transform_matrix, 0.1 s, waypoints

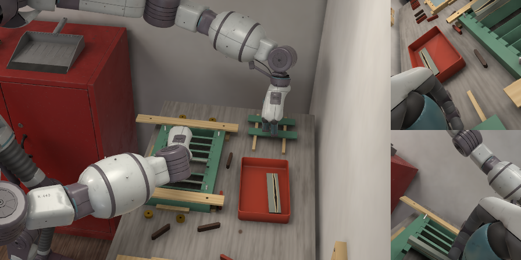R 647 10 99, -3 46 -89, -6 89 46, 1, tips 22 33 155, 28 53 145, 8 55 143. L 891 247 55, -1 23 -97, -7 97 23, 38, tips 16 7 153, 29 -50 140, 7 -53 138. Base. Camera 986 -1156 1167, -19 76 -63, 97 24 -1
right matrix: -0.997 -0.064 -0.034 0.647 -0.072 0.886 0.457 0.010 0.001 0.458 -0.889 0.099; gripper: 0.001; thumb: 0.022 0.033 0.155; index: 0.028 0.053 0.145; middle: 0.008 0.055 0.143
left matrix: -0.997 -0.073 -0.013 0.891 -0.074 0.970 0.231 0.247 -0.005 0.232 -0.973 0.055; gripper: 0.038; thumb: 0.016 0.007 0.153; index: 0.029 -0.050 0.140; middle: 0.007 -0.053 0.138
base: 0.000 0.000 0.000

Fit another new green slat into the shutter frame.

right matrix: -0.997 -0.063 -0.035 0.647 -0.072 0.889 0.452 0.010 0.003 0.453 -0.891 0.099; gripper: 0.000; thumb: 0.023 0.040 0.154; index: 0.029 0.050 0.143; middle: 0.007 0.052 0.141
left matrix: -0.997 -0.075 -0.012 0.891 -0.075 0.970 0.231 0.247 -0.006 0.231 -0.973 0.056; gripper: 0.037; thumb: 0.016 0.006 0.153; middle: 0.007 -0.053 0.139
